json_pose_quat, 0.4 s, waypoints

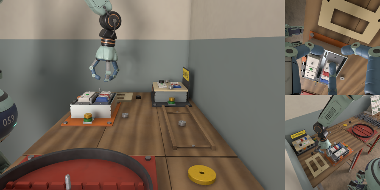R 375 225 104, -13 3 -99, 95 -28 -13, 41, tips 0 -29 133, 25 14 133, -25 14 132. Base. Camera 464 -718 271, 8 97 -24, 100 -8 0
{"arm": {"position": [0.375, 0.225, 0.104], "rotation": [0.049, -0.800, -0.596, 0.045], "gripper": 0.041, "thumb": [0.000, -0.029, 0.133], "index": [0.025, 0.014, 0.133], "middle": [-0.025, 0.014, 0.132]}, "base": [0.000, 0.000, 0.000]}

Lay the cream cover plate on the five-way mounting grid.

{"arm": {"position": [0.393, 0.313, 0.064], "rotation": [0.068, -0.752, -0.653, 0.064], "gripper": 0.043, "index": [0.025, 0.015, 0.133], "middle": [-0.026, 0.015, 0.133]}, "base": [-0.001, 0.000, 0.000]}
